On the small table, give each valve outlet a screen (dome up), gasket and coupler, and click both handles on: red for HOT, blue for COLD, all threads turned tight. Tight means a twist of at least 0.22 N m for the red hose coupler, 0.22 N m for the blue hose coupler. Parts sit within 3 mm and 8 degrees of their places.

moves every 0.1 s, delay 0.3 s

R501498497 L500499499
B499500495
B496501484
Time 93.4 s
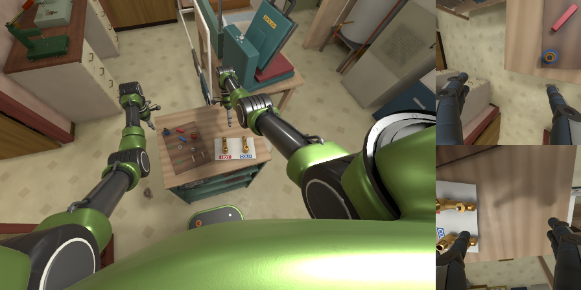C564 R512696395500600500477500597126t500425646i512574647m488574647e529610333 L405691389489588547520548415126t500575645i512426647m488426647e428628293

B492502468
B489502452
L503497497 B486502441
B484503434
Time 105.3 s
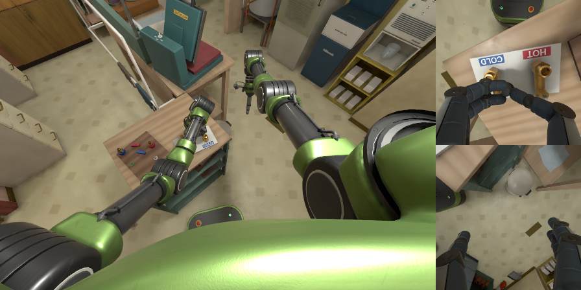C564 R540686411499600510498490599126t500425646i512574647m488574647e545601340 L474702366506600499402505482003t500510629i512490631m488490630e462630289

L502508499
L500505499
hold
L499501498
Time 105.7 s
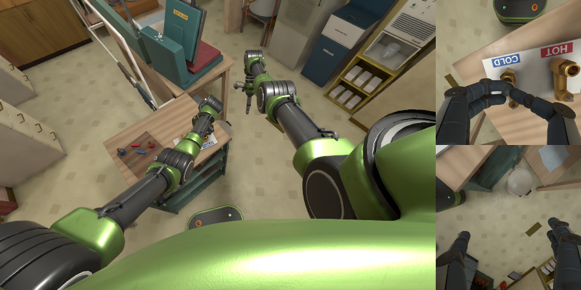C564 R540686411499600510498490599126t500425646i512574647m488574647e545602340 L480706368506600499401506484003t500510629i512490631m488490630e465626292

hold
hold
hold
hold
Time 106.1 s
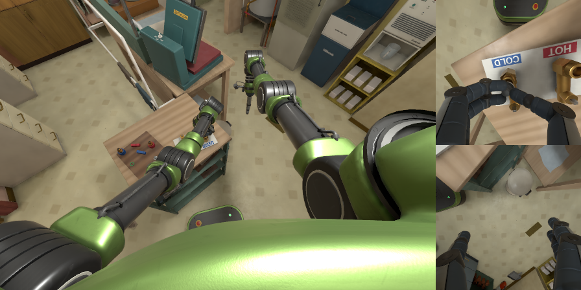C564 R540686411499600510498490599126t500425646i512574647m488574647e545602340 L480707368506600499401506484003t500510629i512490631m488490630e465626293

hold
L498498498
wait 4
L499500498502500499500
L498501498503500498500
L498501498505500498500
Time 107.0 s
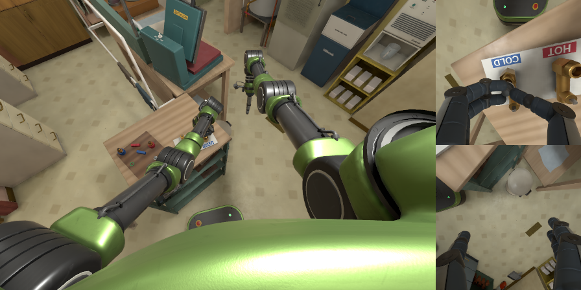C564 R540686411499600510498490599126t500425646i512574647m488574647e545601340 L480707368506600499401506484003t500510629i512490631m488490630e465626292

L498500498505500497500
L498501498506500497500
L498501499505500497500
L499503499504500498500
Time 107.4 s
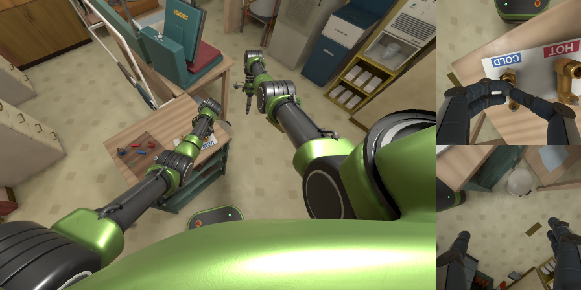C564 R540686411499600510498490599126t500425646i512574647m488574647e545602340 L479708368508600503402509484003t500510629i512490631m488490630e463630289

L499504499
L499505499
L499505498
L499505498
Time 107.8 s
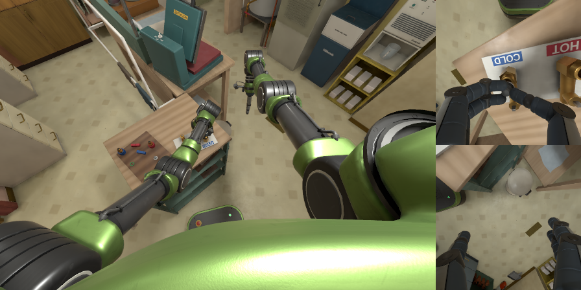C564 R540686411499600510498490599126t500425646i512574647m488574647e545601341 L479709368511599508402512485003t500510629i512490631m488490630e462632287

L499505498
L499506498
L499499499
hold
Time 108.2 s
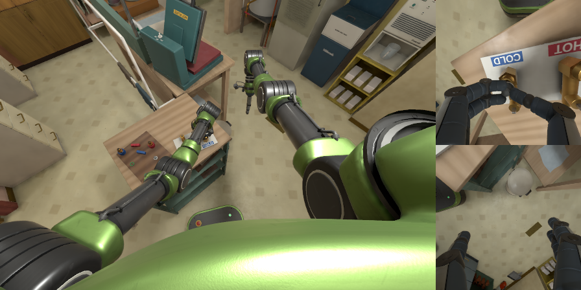C564 R540686411499600510498490599126t500425646i512574647m488574647e545601341 L479710368511599508402512485003t500510628i512490631m488490630e462632287

hold
hold
hold
hold
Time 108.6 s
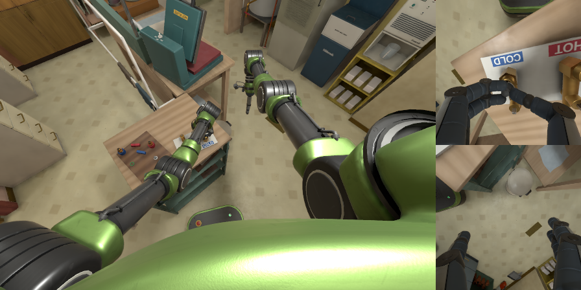C564 R540686411499600510498490599126t500425646i512574647m488574647e545601341 L479710368511599508402512485003t500510628i512490631m488490630e462632287

hold
L500499498
L501499498
L502500498
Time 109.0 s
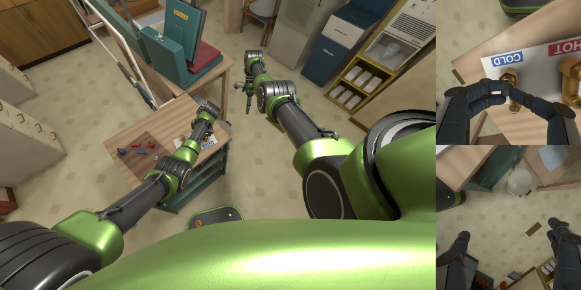C564 R540686411499600510498490599126t500425646i512574647m488574647e545601341 L479710368511599508402512485003t500510628i512490631m488490630e462632287

hold
L500501498
L500502498
L499503498
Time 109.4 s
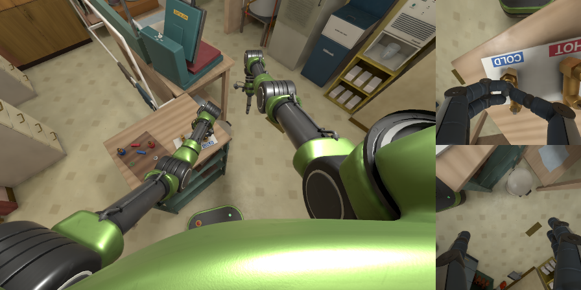C564 R540686411499600510498490599126t500425646i512574647m488574647e545601340 L480710368511599508402512485003t500510628i512490631m488490630e462632287

L499503498
L499503499
L499503499
hold
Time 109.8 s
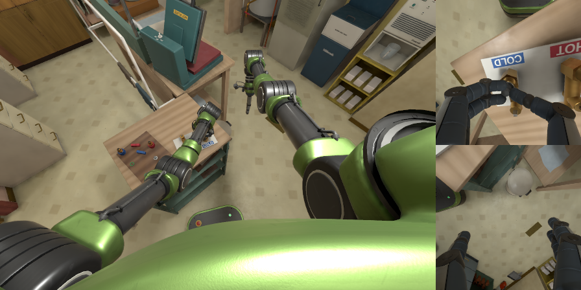C564 R540686411499600510498490599126t500425646i512574647m488574647e545601340 L480711368511599508402512485003t500510629i512490631m488490630e462632287

hold
L499502498
hold
hold
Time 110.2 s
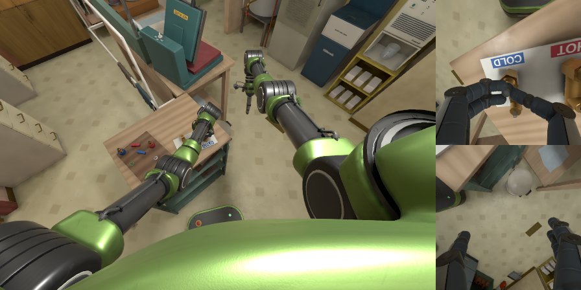C564 R540686411499600510498490599126t500425646i512574647m488574647e545601341 L480712368511599508402512485003t500510629i512490630m488490630e462631288

L499499499
hold
hold
hold
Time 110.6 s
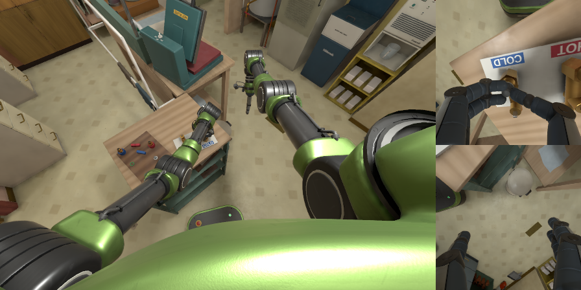C564 R540686411499600510498490599126t500425646i512574647m488574647e545601341 L480712368511599508402512485003t500510629i512490630m488490630e462631288

hold
hold
hold
hold
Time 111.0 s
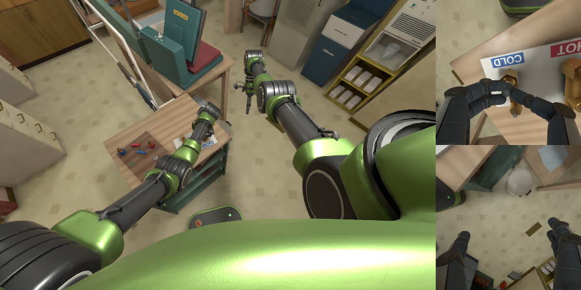C564 R540686411499600510498490599126t500425646i512574647m488574647e545601341 L480712368511599508402512485003t500510629i512490631m488490630e462631288

L499501498500501500500
L500502498500503500500t500500499i500500499m500500499
L500502498500504500500t500505500i500495500m500495500
L500502498500504500500t500509500i500492500m500491500
L499501498500504500500t500509501i500491501m500491501
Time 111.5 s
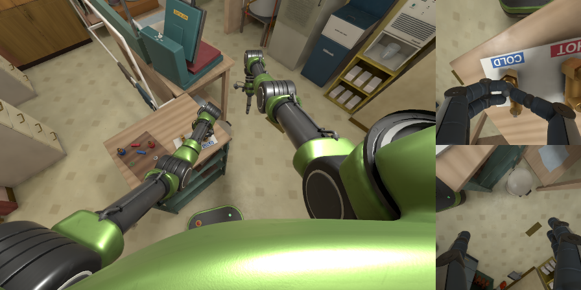C564 R540686411499600510498490599126t500425646i512574647m488574647e545601341 L480712368511599508402512486004t500511629i512490630m488490630e462631287

L499499498500504500500m500493501
L499499498501504500500i500497500m500497500
L499498498501504500500m500499500
L499494498
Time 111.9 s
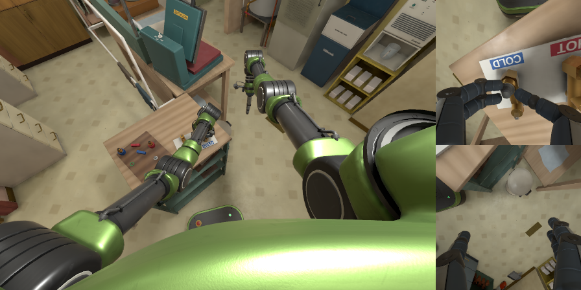C564 R540686411499600510498490599126t500425646i512574647m488574647e545601340 L480712368511599507401512490021t500519629i512482631m488482630e462632287

L497489498500501499500
L490485495
L480484491499499500500
L466487484
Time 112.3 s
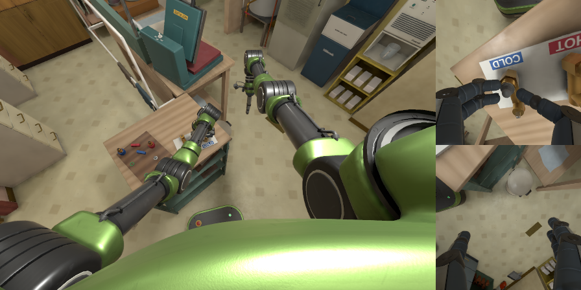C564 R540686411499600510498490599126t500425646i512574647m488574647e545601341 L480711368512599507401512494023t500520629i512481631m488481630e462633285

L452492478499499501500
L441497473499499501500
L435501471498499501500
L432504470498499501500
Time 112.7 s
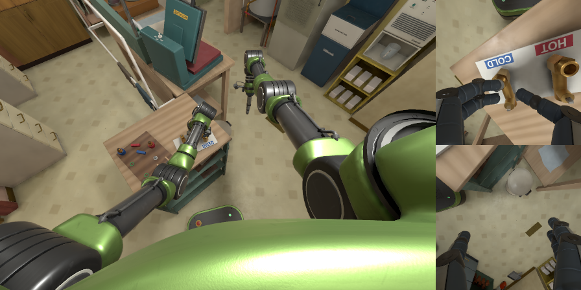C564 R540686411499600510498490599126t500425646i512574647m488574647e544601340 L471707364512599506401512493023t500520629i512481631m488481630e457638279

L431505469498499502500
L430506469498499502500
L430506469498499502500
L431507469498499502500
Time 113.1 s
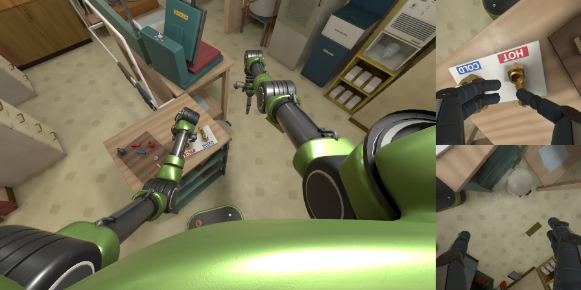C564 R541686411499600510498490599126t500425646i512574647m488574647e545601341 L451708356511599505401511492023t500520629i512481631m488481630e448645269

L431508469498499502500
L435510470498498502500
L440511473
L451513478
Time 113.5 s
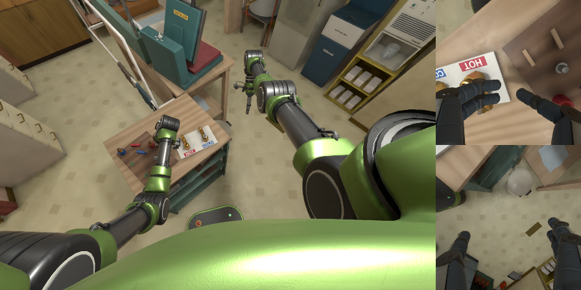C564 R541686411499600510498490599126t500425646i512574647m488574647e545601341 L428710346509600502401509490023t500520629i512481630m488481630e442648260

L464512483499499501500
L478512489
L489511494500499501500
L495508497500499501500
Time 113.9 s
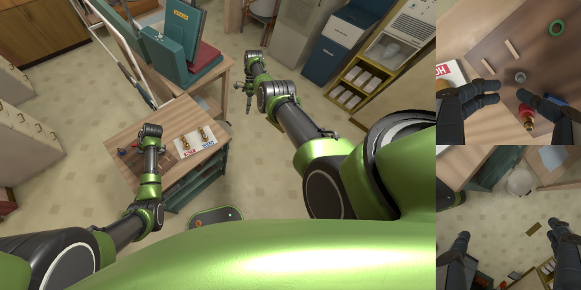C564 R541686411499600510498490599126t500425646i512574647m488574647e545601341 L412714339508600501401508489023t500520629i512481630m488481630e438650255

L498505498
L500503499
L500501499
hold
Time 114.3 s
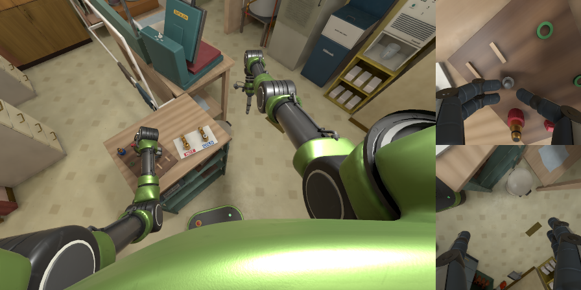C564 R541686411499600510498490599126t500425646i512574647m488574647e545601341 L409717338507600501401507488023t500520629i512481630m488481630e438650255

hold
hold
hold
L501500499
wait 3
L501503500
L501507500
L501511500
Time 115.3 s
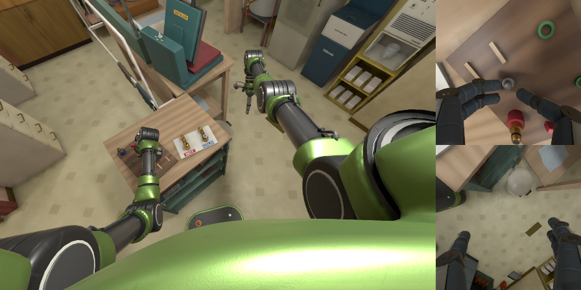C564 R541686411499600510498490599126t500425646i512574647m488574647e545601341 L409718338507600501401507487023t500520629i512481630m488481630e438650255

L500513499
L500512499
L500509499
L500506499
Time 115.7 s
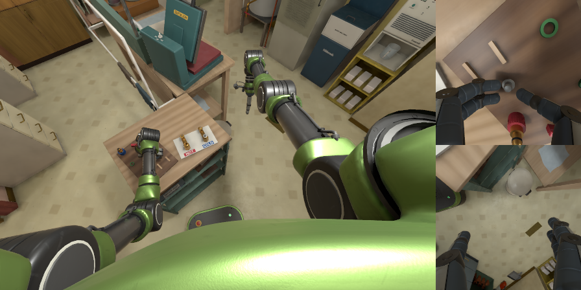C564 R541686411499600510498490599126t500425646i512574647m488574647e545601341 L409721338507600501401507487023t500520629i512481630m488481630e438649256

hold
L500501499
hold
hold
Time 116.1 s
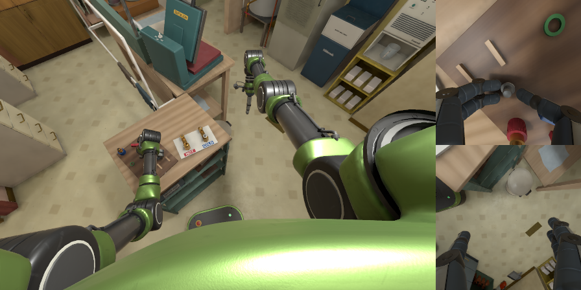C564 R541686411499600510498490599126t500425646i512574647m488574647e545601341 L409723338507600501401507487023t500520629i512481631m488481630e438649256

L499500498
hold
L498500498
hold
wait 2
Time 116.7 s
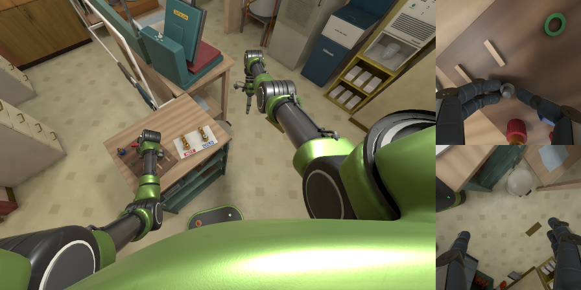C564 R541686411499600510498490599126t500425646i512574647m488574647e545601341 L409724338507600501401507487023t500520629i512481630m488481630e438649256

Lt500496500i500504500m500504500
Lt500495500i500505500
Lt500495500m500505500
Lt500495500i500505500m500505500
Lt500495500i500505500m500505500
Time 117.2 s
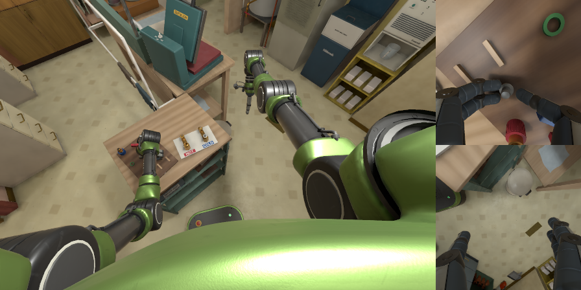C564 R541686411499600510498490599126t500425646i512574647m488574647e545601341 L409724338507600501401507487018t500518629i512483631m488483630e438649256

Lt500495500i500505500m500505500
Lt500495500i500505500m500505500
Lt500499500i500501500m500500501
Lt500498498i500501499m500501499
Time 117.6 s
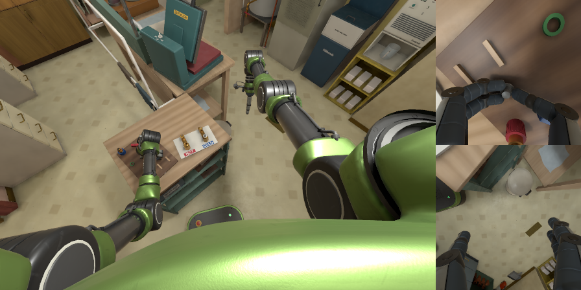C564 R541686411499600510498490599126t500425646i512574647m488574647e545601341 L409724338507600501401507487007t500512630i512488631m488488630e438649256

Lt500497497i500502498m500502498
hold
Li500503499m500503499
Lt500497499m500503499
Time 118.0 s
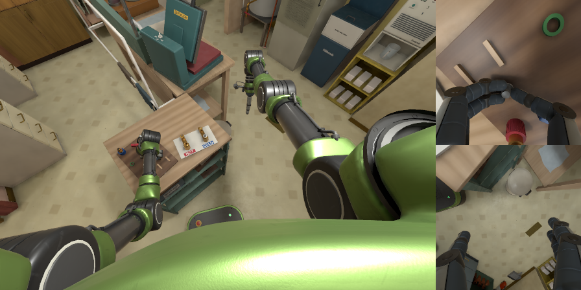C564 R541686411499600510498490599126t500425646i512574647m488574647e545601341 L409724338507600501401507487005t500511629i512489631m488489631e438649256

hold
hold
L501495499
L502490499
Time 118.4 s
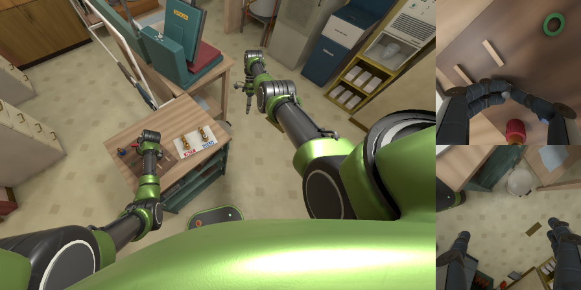C564 R541686411499600510498490599126t500425646i512574647m488574647e545601341 L409724338507600501401507487005t500511629i512490630m488489630e438649256

L507483501
L515478505
L528475510500501501500
L541474515
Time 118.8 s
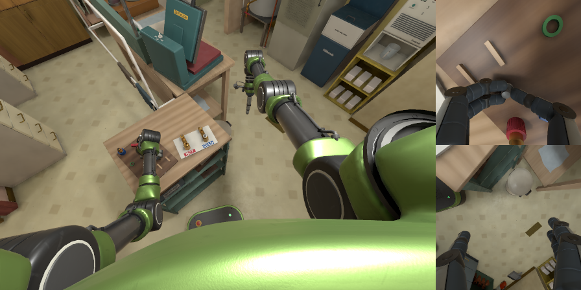C564 R541686411499600510498490599126t500425646i512574647m488574647e545601341 L409721338507600501401507487005t500511629i512490630m488489630e438649255

L552474519500502501500
L560476521500502501500
L564478523500502502500
L564480523500502502500
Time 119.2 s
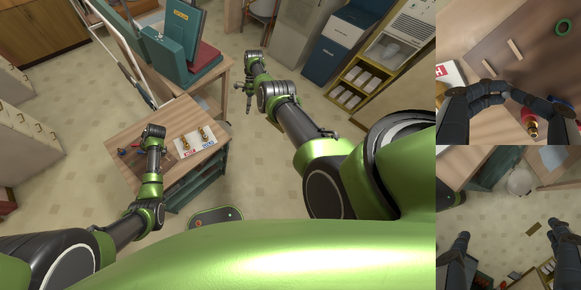C564 R541686411499600510498490599126t500425646i512574647m488574647e545601341 L420714342506600501401506488005t500511629i512490630m488489630e440649258

L561483522500502501500
L555488519
L544494515500501500500
L533500511
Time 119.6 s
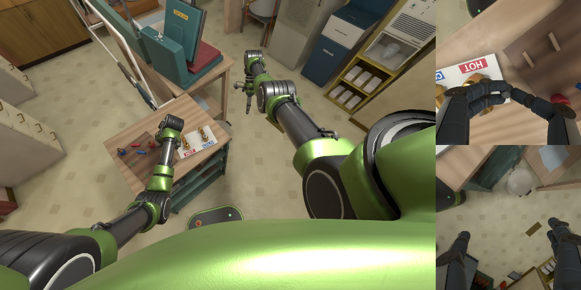C564 R541686411499600510498490599126t500425646i512574647m488574647e545601341 L440707350504600501400504491005t500511629i512490630m488489630e446646265

L520504506
L510506502
L503506501
hold
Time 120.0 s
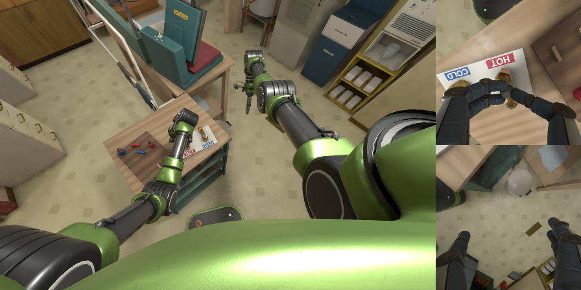C564 R540686411499600510498490599126t500425646i512574647m488574647e545601341 L452707354503600500400503492005t500511629i512490630m488489630e450644270

L499502499
hold
hold
hold
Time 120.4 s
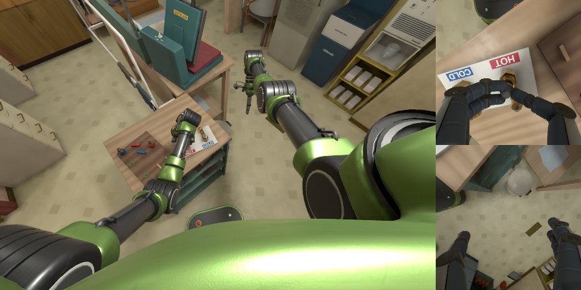C564 R541686411499600510498490599126t500425646i512574647m488574647e545601341 L453708355503600501400504492005t500511629i512490630m488489630e451643271

hold
hold
L498500498
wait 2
L499499499
hold
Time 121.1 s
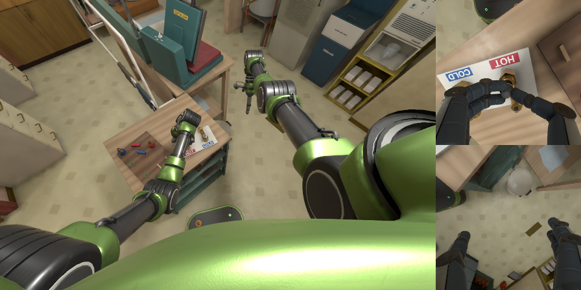C564 R541686411499600510498490599126t500425646i512574647m488574647e545601341 L453709354504600501400504492005t500511629i512490630m488489630e450644271

L500499499
hold
L500500499
L500502499
L500504499500501501500
L500506499
L499506499
L499506499
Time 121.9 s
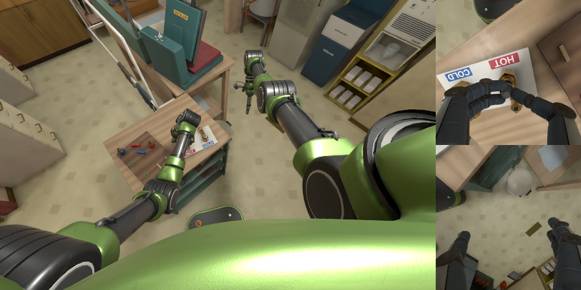C564 R541686411499600510498490599126t500425646i512574647m488574647e545601341 L453709354503600500400504492005t500511629i512490630m488489630e451643271

L499507499
L500507499
L500506499
hold
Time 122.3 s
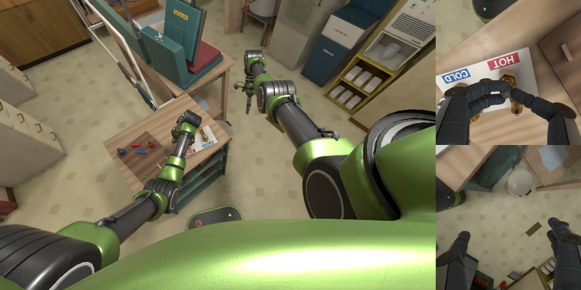C564 R540686411499600510498490599126t500425646i512574647m488574647e545601341 L453711355503600500400503492005t500511629i512490630m488489630e451643271

hold
L500499499
hold
Li500502499m500504498
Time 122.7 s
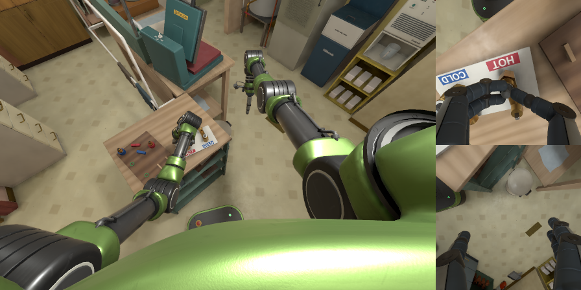C564 R541686411499600510498490599126t500425646i512574647m488574647e545601341 L453713355503600501400503492004t500511629i512490630m488489630e451643272

hold
L499499498
hold
Lt500498499i500501500m500502499
